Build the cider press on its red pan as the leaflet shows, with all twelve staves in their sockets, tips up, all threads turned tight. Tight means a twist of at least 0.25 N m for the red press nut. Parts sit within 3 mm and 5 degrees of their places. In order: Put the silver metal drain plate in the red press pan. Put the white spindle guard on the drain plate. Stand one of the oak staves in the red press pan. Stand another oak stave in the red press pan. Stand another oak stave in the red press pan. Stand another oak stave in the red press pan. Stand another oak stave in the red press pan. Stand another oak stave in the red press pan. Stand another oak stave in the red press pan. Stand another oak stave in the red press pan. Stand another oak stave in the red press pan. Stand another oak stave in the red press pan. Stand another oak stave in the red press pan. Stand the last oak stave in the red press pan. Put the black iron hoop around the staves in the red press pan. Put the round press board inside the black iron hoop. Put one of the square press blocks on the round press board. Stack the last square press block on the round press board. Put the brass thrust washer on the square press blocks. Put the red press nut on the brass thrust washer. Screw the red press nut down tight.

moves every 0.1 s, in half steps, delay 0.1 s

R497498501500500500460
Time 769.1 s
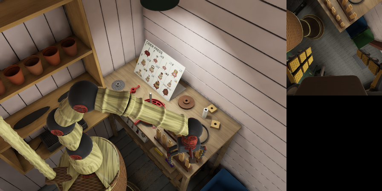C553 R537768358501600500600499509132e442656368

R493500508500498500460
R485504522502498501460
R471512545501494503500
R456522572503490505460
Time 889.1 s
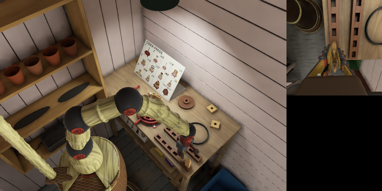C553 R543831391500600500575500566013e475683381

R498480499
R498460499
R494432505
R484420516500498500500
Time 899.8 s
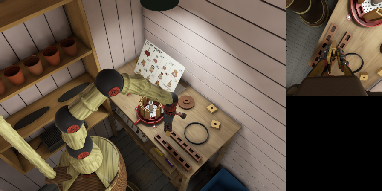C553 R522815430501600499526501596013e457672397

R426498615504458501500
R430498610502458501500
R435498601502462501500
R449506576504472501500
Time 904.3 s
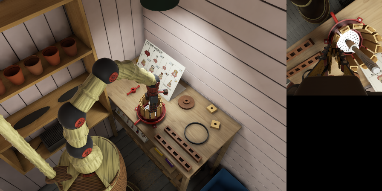C553 R501821466499600500482500598013e451676414

R497490497
R497484497
R499484497
hold
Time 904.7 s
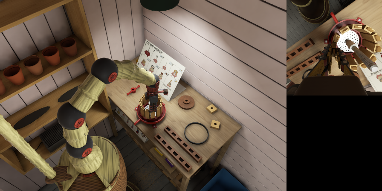C553 R501819466500600500482500598013e451675414

hold
hold
R497500497
R497504497
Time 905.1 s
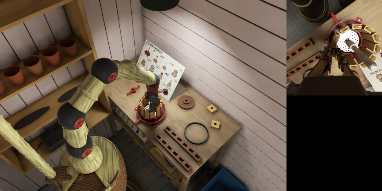C553 R501819466499600500482500598013e450675414

R497506497
R497506497
R497506497
R497508497
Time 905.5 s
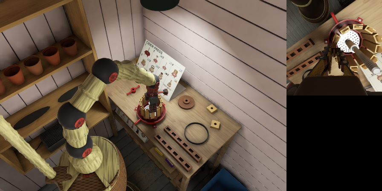C553 R501821466499600500482500598013e451675414

R499510497
R499496497
R497496497
hold
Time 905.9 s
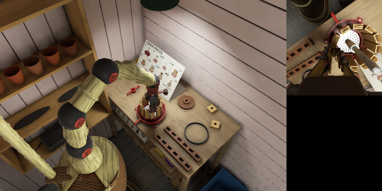C553 R501821466499600500482500598013e451676414

hold
hold
hold
R499490497
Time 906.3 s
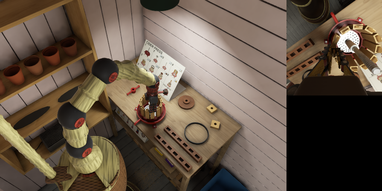C553 R500821466500600500482500598013e451676414

R499484497
R499484497
hold
hold
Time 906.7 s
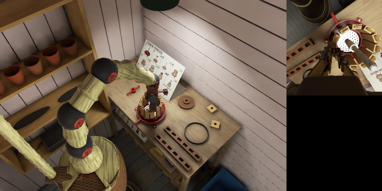C553 R501819466500600500482500598013e450675413

hold
R499498497501500498500
R501498498501500496500
R501500496502500494500
R501500496
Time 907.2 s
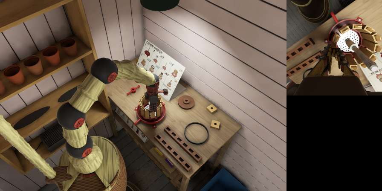C553 R501819466501600501482500598013e450675413

R499502497
R499502497
R499506497
R499508497
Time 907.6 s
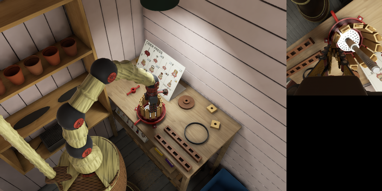C553 R501820466502600501482499598013e450675413

R499508497
R497508497
R497508497501500498500
R497508497
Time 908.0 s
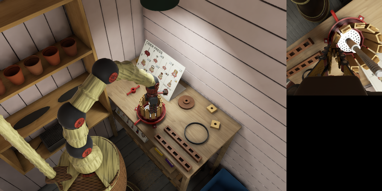C553 R501823466502600501482499598013e451676414

R499508497500500500515
R499508497
R499508497
hold
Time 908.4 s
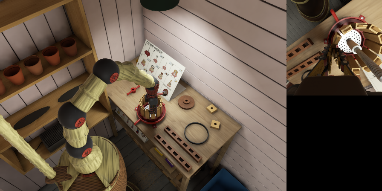C553 R501825466502600501482499598014e452677415

hold
hold
hold
hold
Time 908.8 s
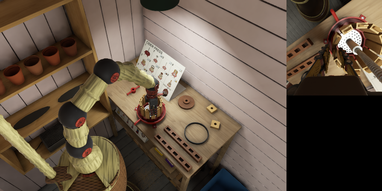C553 R501826466502600501482499598028e452678416

hold
R499482497
R499462497
R499434497
R499422497
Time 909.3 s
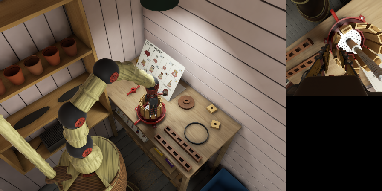C553 R501823466502600501482500598028e451676414

R506430494
R519458485500502500489
R542492473500504500500
R563518461499506502500
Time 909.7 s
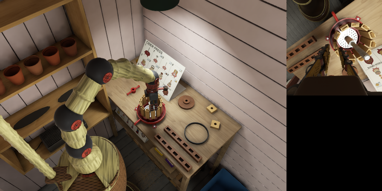C553 R503811465503600501482499598028e447670409

R583536449499508502500
R596542440500508500500
R600546435498508499500
R598544434499508497500
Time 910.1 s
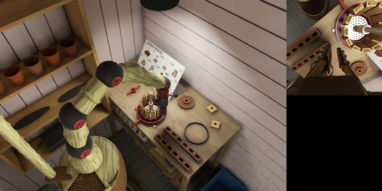C553 R519817455501600501487499599017e458675408

R598544436499510497500
R599544437501510498500
R601546438500510500500
R604546436501508498500
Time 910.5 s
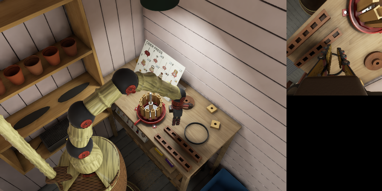C553 R539827442500600500493500600017e473685406

R604546436499508497500
R599544437499508497500
R594540441499510497500
R584540447499508497500
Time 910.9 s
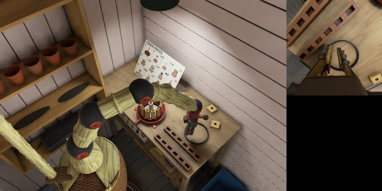C553 R560837429499600500499500600017e488697402

R561538460
R532536477501502498500
R511524491501502496500
R501512498
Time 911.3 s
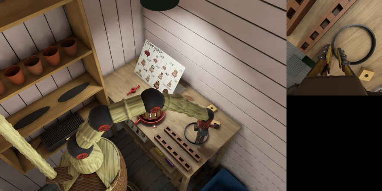C553 R573845421499600500503500600017e497707398

R498502499
hold
hold
hold
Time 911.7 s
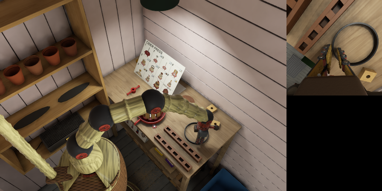C553 R573847421500600500504500600017e498709398

R499498497
R497506495
R494520492
R495532490500500500483
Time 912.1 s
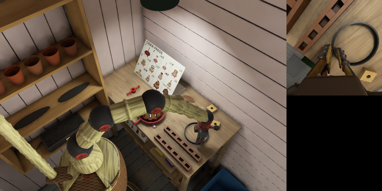C553 R574848421500600500504500600017e498709398

R496538492
R497530495
R497514497
hold
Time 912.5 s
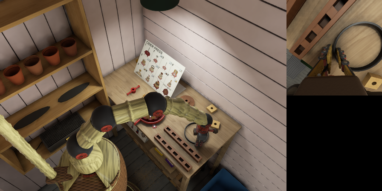C553 R573856420500600500504500600012e500714398

hold
hold
hold
hold
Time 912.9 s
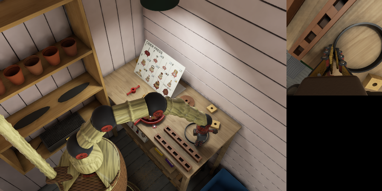C553 R573856420500600500503500600004e500714398

hold
hold
hold
R499494497
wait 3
R499480497
R499458497
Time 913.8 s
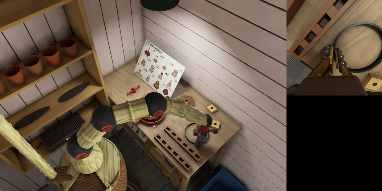C553 R573856419500600500503500600004e500714398

R500426500
R498398499
R499380497
R499374497
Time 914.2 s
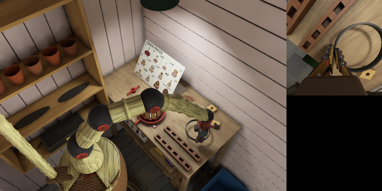C553 R573841420501600499503501600004e496706397

R496376501
R488378505
R470386516
R450396526501502503500
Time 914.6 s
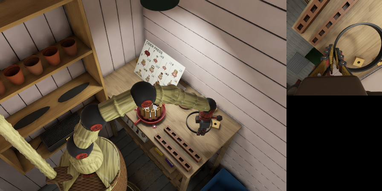C553 R572817420501600499504501600004e488692395

R425418539
R410438547
R398456552
R397462554502502501500
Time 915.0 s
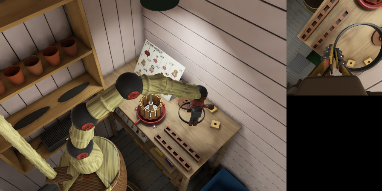C553 R557803429501600499504501600004e475679397

R397466554
R397466554501502503500
R397466554
R397464554501502503500
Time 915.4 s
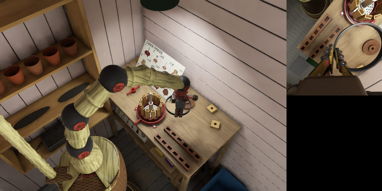C553 R536797441501600499506501600004e461670399

R397466554
R397466554
R397468556502502501500
R397476554
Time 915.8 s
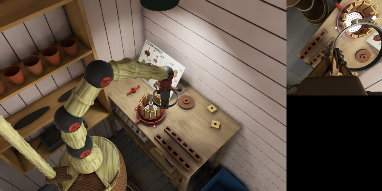C553 R516791453501600499507501600004e448665400

R405502548
R420532542
R445568527
R471588514
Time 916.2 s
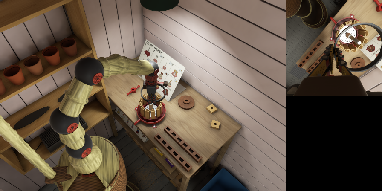C553 R499794463501600499508501600004e440663402

R487584502
R496562499504502501500
R497534497
R497516495
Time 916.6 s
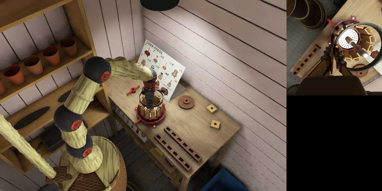C553 R497810464500600499508501600004e444668409

R497502497
hold
R498496499
hold
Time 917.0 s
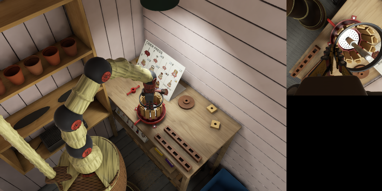C553 R497811464500600499508501600004e445669409

R499496497503500499500
hold
hold
R497498497502498501500
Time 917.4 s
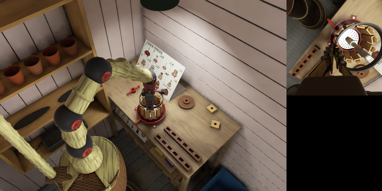C553 R497812464500600500508500600004e445669409

R496502499502496501500
R496506499502494501500
R497506497503496499500
R497506497
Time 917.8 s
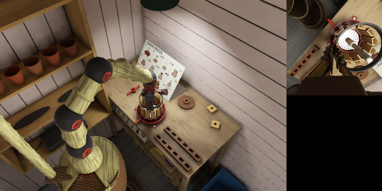C553 R496813464500600500505500600004e446670410

R497506497
R499506497
R499506497
R499506497
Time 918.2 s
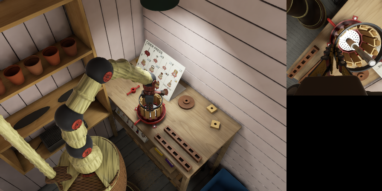C553 R496815464500600500505500600004e446671411

R499506497
R499506497
R497506497
R497506497
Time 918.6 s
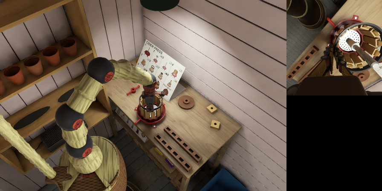C553 R497818464500600500505500600004e447672412

R497506497
R499506497
R499506497
R499506497500500500511
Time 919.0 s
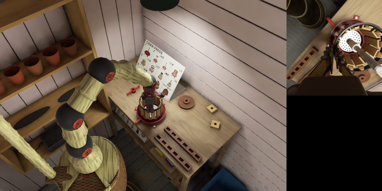C553 R496820464500600500505500600004e448673413

hold
hold
hold
R497496497
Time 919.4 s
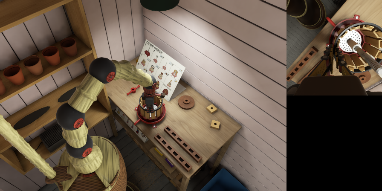C553 R497821464500600500505500600006e449674413

hold
hold
hold
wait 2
R499478497
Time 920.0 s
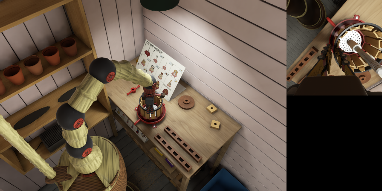C553 R496821464500600500505500600017e449674413

R499454497
R499416497
R497390497
R498372499
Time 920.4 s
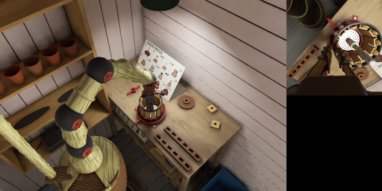C553 R496813464500600500505500600017e446670410

R498376499
R501402498
R501434498
R501468498
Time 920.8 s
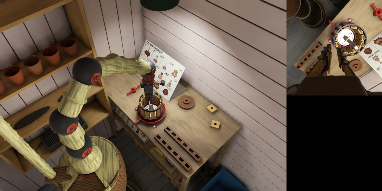C553 R496790464501600501505499600017e437661401

R498486499
hold
hold
hold
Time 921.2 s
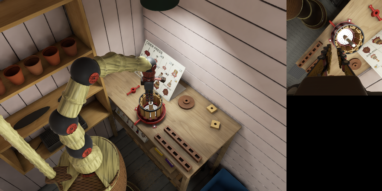C553 R497786464500600500505500600017e436660400

hold
hold
R499498497
hold
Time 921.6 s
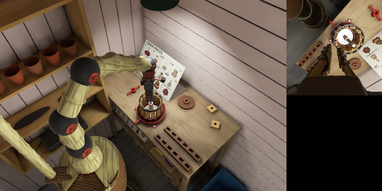C553 R496786464500600500505500600017e436660400

R497498497
hold
hold
hold
B502500500
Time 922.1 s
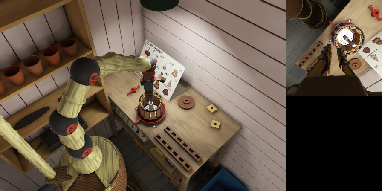C553 R496786464500600500505500600017e436660400

B507499500
B514498500
B521496500
B528495500
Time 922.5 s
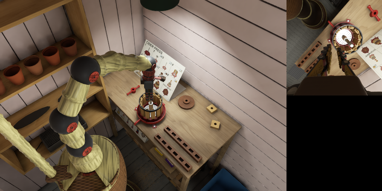C553 R496786467500600500505500600017e437660403

B534494500
B539494500
B541494500
B542493500
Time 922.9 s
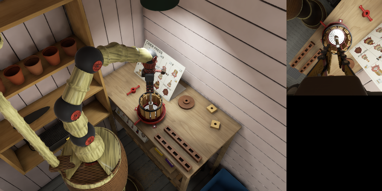C553 R498786482500600500505500600017e438660416

B541493500
B539494500
B536494500
B531495500
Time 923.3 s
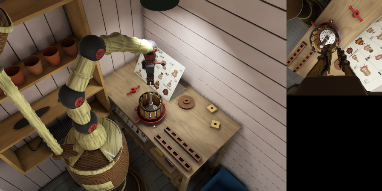C553 R499786498500600500505500600017e439660432

B525496500
B517497500
B509498500
hold
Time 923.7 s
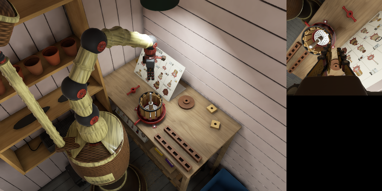C553 R499786508500600500505500600017e439660442

hold
hold
hold
hold
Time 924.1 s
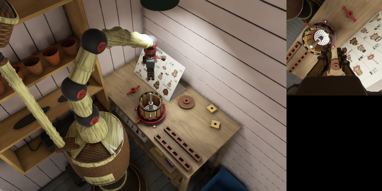C553 R499786507500600500505500600017e439660443

hold
hold
hold
R512504495500500500540
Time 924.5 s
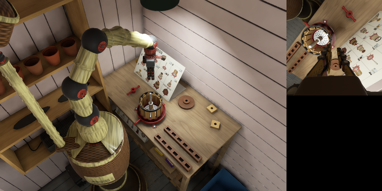C553 R499786508500600500505500600017e439660444

R530516497500500500540
R559536498500500500540
R585550497500500500540
R604562495500502500540
